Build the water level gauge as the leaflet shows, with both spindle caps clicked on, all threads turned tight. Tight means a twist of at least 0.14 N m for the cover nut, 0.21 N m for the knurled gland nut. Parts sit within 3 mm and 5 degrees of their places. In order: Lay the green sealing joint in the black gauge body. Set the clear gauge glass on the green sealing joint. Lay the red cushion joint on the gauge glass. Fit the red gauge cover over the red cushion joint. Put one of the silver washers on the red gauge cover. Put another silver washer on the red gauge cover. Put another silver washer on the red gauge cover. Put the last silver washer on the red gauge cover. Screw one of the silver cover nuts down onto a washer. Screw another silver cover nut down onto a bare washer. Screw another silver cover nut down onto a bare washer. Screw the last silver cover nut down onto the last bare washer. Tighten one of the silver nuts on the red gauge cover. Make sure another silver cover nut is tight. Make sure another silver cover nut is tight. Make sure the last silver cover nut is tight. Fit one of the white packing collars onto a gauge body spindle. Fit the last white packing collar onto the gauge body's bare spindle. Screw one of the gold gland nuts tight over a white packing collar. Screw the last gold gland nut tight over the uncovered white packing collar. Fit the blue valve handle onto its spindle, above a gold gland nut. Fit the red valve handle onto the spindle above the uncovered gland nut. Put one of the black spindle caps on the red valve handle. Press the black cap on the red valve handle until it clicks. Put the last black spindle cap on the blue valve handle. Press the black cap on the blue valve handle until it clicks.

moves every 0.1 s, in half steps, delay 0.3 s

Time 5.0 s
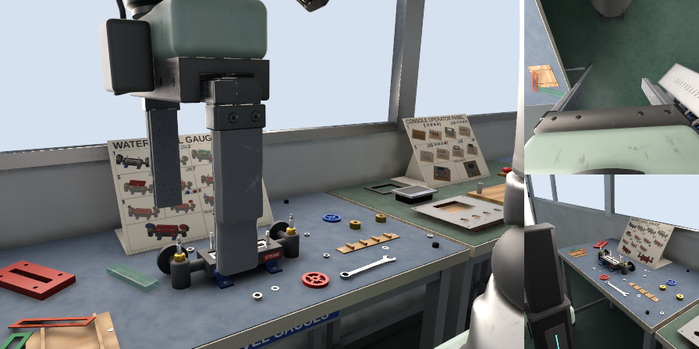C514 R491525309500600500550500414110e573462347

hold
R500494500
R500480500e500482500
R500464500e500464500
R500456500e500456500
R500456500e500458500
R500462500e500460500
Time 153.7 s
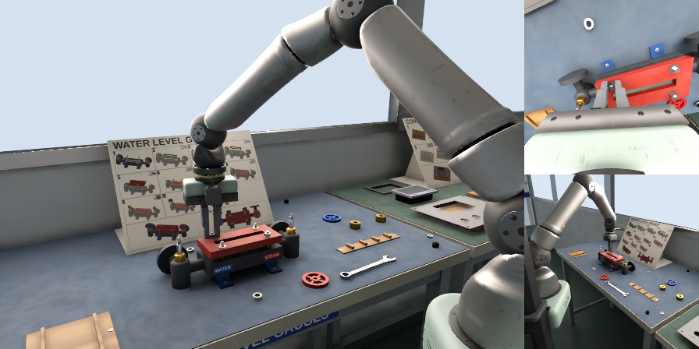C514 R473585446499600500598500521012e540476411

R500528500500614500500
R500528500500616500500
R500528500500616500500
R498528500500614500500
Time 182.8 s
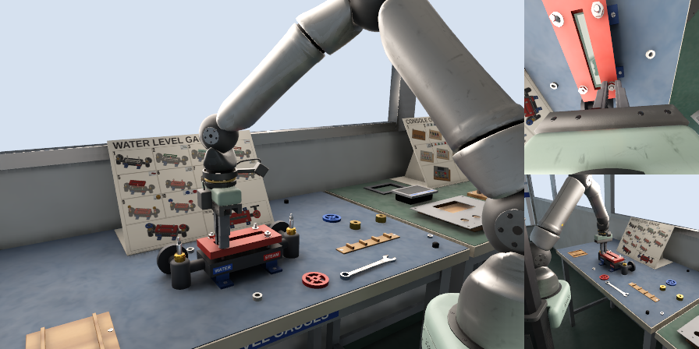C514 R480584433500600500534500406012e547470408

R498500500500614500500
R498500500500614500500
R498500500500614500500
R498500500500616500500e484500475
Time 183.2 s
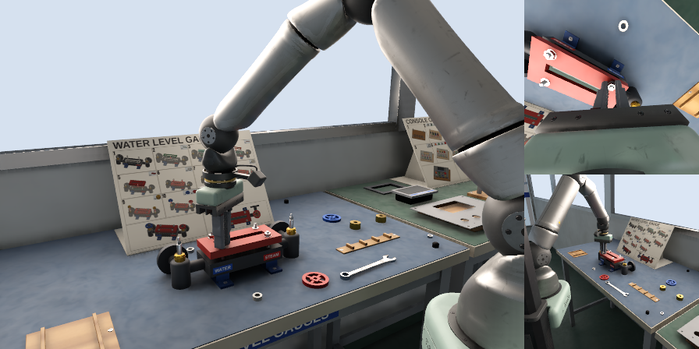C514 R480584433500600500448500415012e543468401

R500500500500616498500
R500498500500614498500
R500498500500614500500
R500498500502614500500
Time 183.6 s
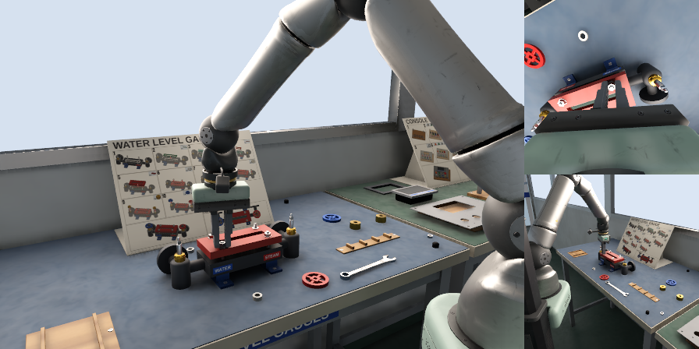C514 R480584433500600500401500486012e538468395

R500498500502614500500
R500498500500612500500
R500498500500604500500
R500498500500590500500e486504483
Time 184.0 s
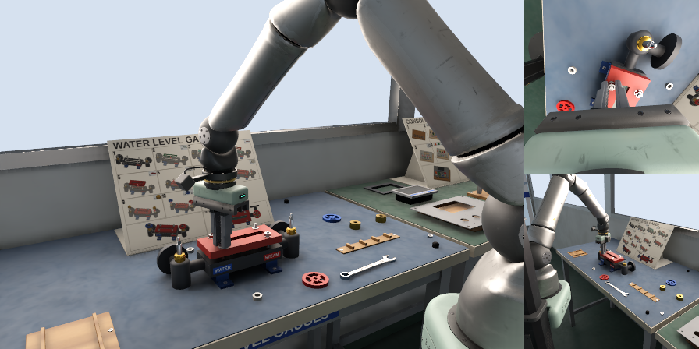C514 R480584433500600500426500567012e534468388

R500498500500570498500
R500498500500550500510
R500498500500526500509
hold
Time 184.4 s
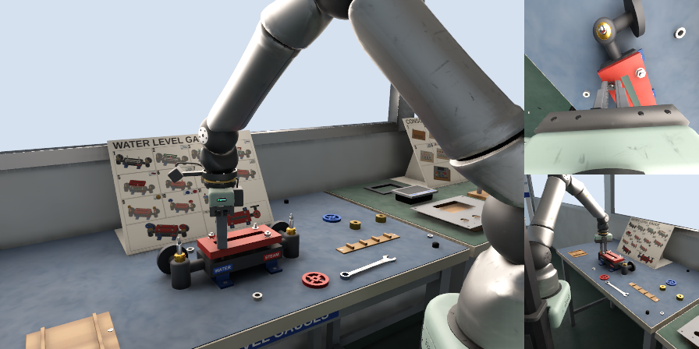C514 R480584433500600500491500600012e530469383

hold
R502500500500494500500
R502500500500466500500
R500500500500432500500
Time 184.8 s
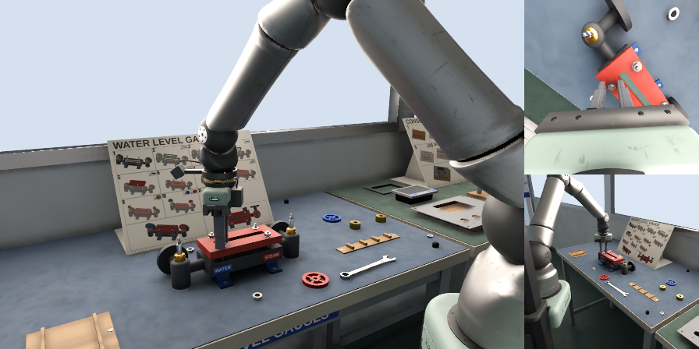C514 R480584433500600500509500600021e529469381

R500500500500408500500
R500500500500392500500
R500502500500386500500
R500500500500386500500
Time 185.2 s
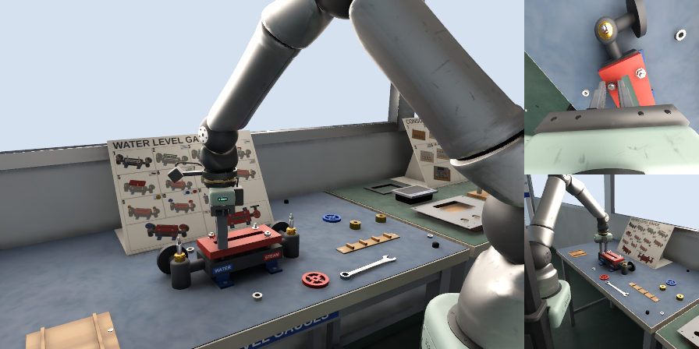C514 R480584433500600500473500596021e530469383

R500500500500386500500
R500500500500384500500
R500500500500384500500e523500534
R500500500498386500500
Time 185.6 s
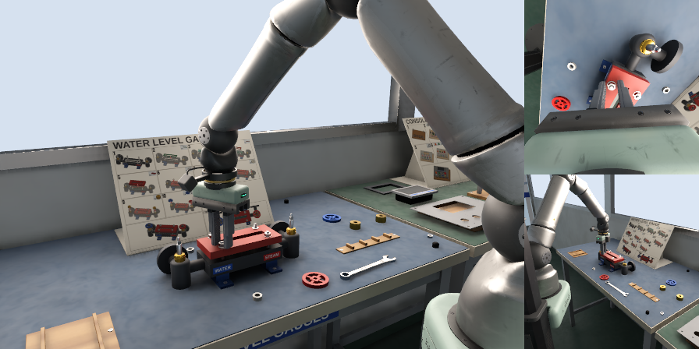C514 R480584433500600500409500542021e534468389

R500500500498386500500
R500500500500386500500
R500500500500386500500
R500500500500386500500
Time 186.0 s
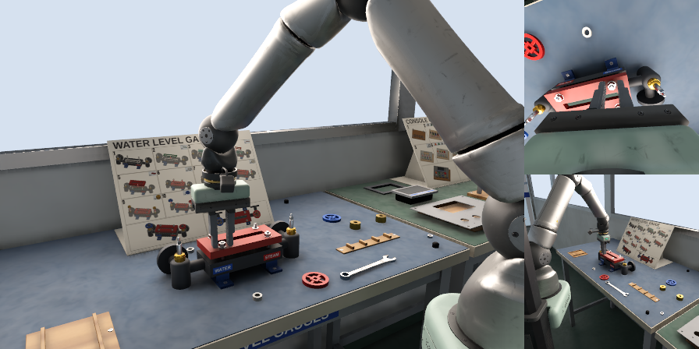C514 R480584434500600500410500456021e539468396

R500500500500386500500
R500500500500386500500
R500500500500384500500e523510536
R500500500500386500500
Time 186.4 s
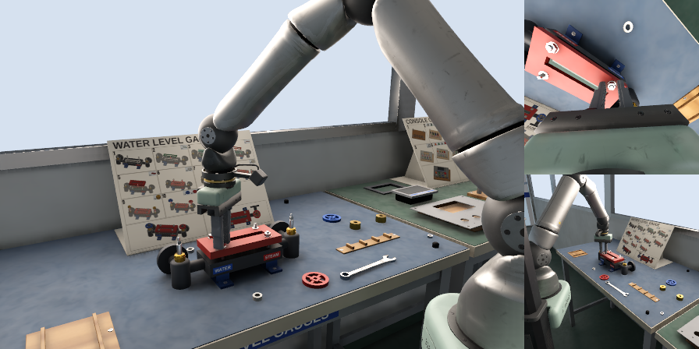C514 R480584433500600500477500403021e543468402

R500500500500386500500
R500500500498386500500
R500500500498386500500
R500500500500386500500
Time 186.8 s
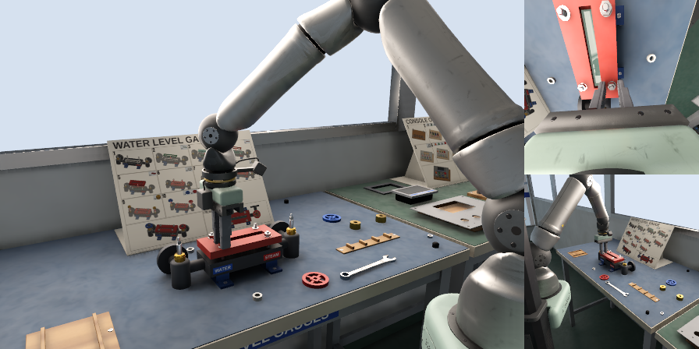C514 R480584433500600500561500421021e548470409

R500502500500396502500
R500502500500412500500
R500500500500432500500e514514525
R498498498500450500479
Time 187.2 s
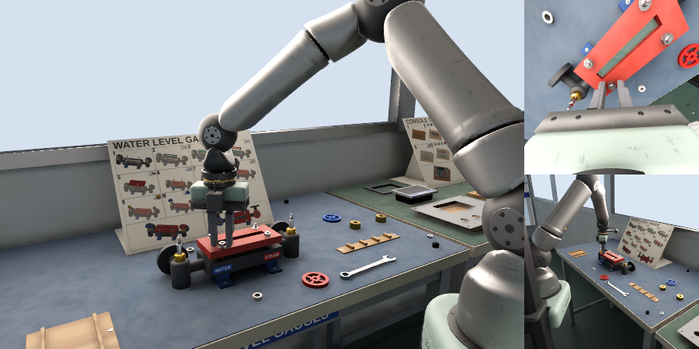C514 R480584433500600500600500495021e552473416

R502500500500472500500
hold
hold
hold
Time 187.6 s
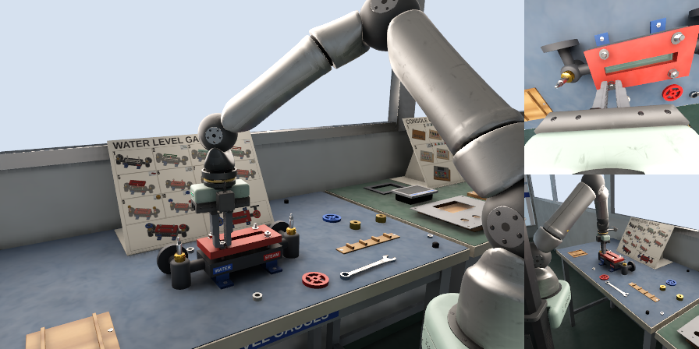C514 R480584433500600500591500541012e555476421

hold
R500500500500536500500
R500500500500572500500
R500502500500594500500
R500500500500608500500
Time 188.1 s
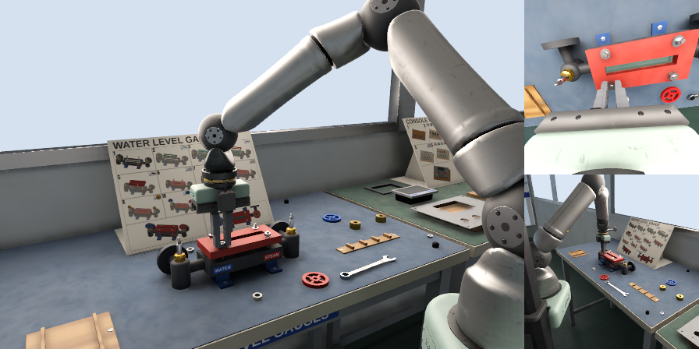C514 R480584433500600500592500539012e555476421

R500500500500614500500
R500500500500614500500
R500500500500614500500e481490472
R500500500500614498500
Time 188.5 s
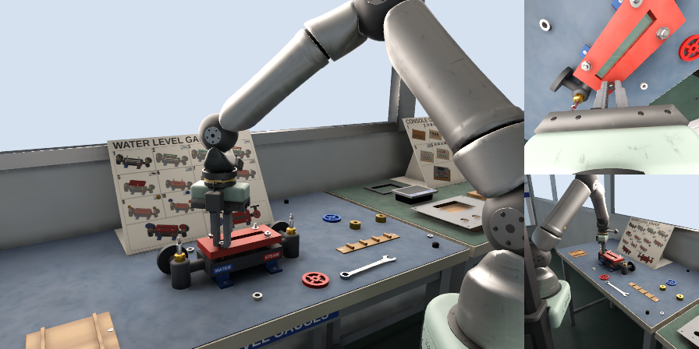C514 R480584433500600500594500466012e552473415

R500500500500616498500
R500500500500616500500
R500500500500614500500
R500500500500614500500
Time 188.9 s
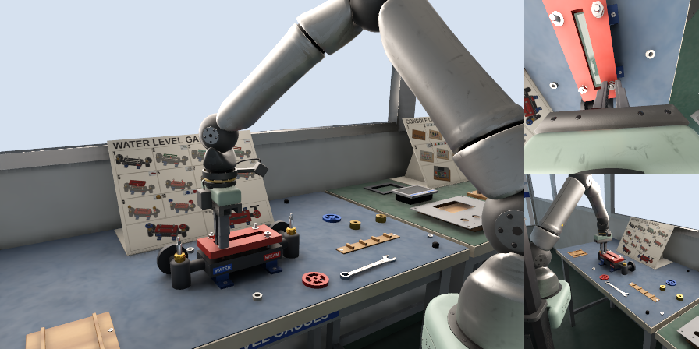C514 R480584433500600500533500406012e547470408

R500500500500614498500
R500500500500614498500
R500500500500616500500e484498475
R500500500500616500500
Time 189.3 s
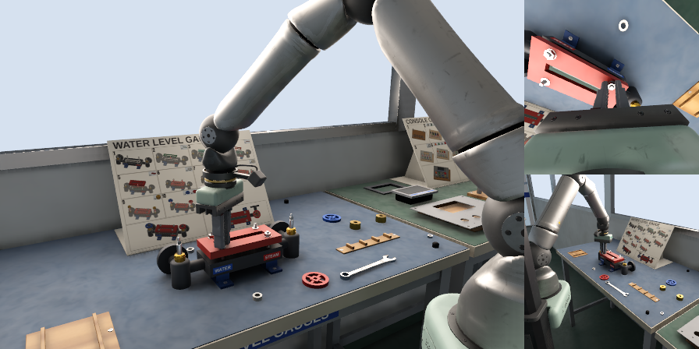C514 R480584433500600500448499415012e543468401

R500500500500614500500
R500500500500614500500
R500500500500614498500
R500500500500614498500
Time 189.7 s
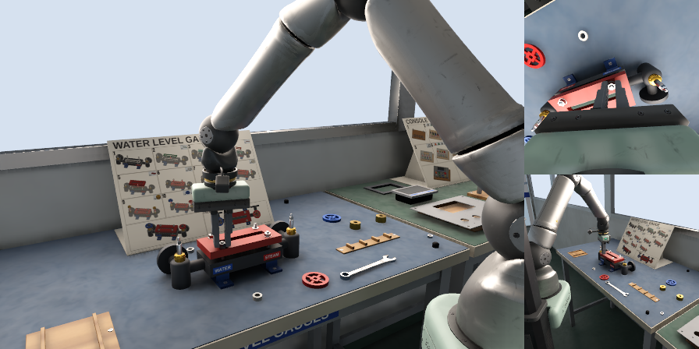C514 R480584433500600499401500486012e539468395

R500500500502614500500
R500500500502612500500e482502476
R500500500500602500500
R500500500500590500500
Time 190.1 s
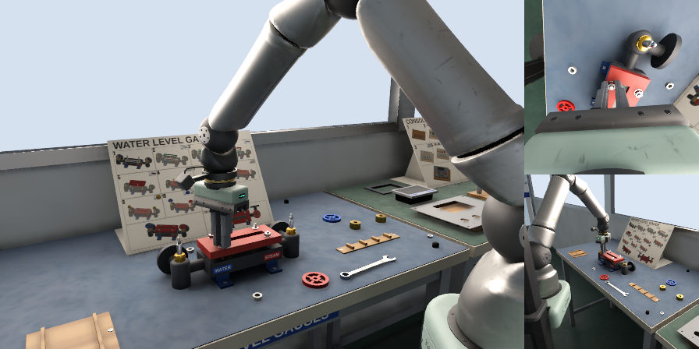C514 R480584433500600500426500568012e534468388

R500500500500570500500
R500500500500550500510
R500498500500526500509
R500498500500508500500
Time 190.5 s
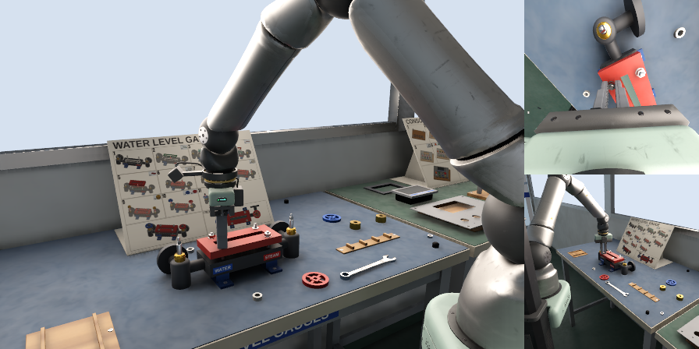C514 R480584433500600500491500600012e530469383

R500500500
R500502500500494500500
R500500500500464500500
R500500500500432500500
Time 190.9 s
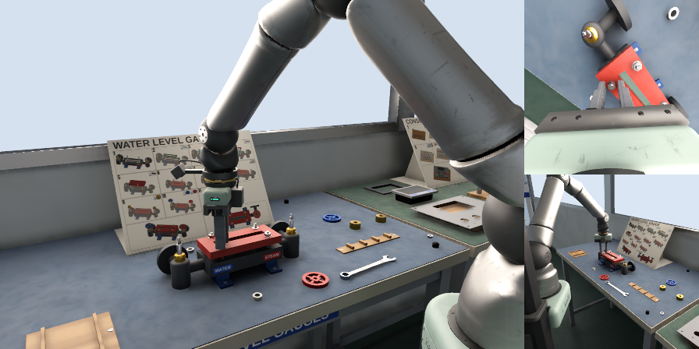C514 R480584433500600500509500600022e529469381

R500500500500408500500
R500500500500392500500
R500500500500388500500
R500500500500386500500
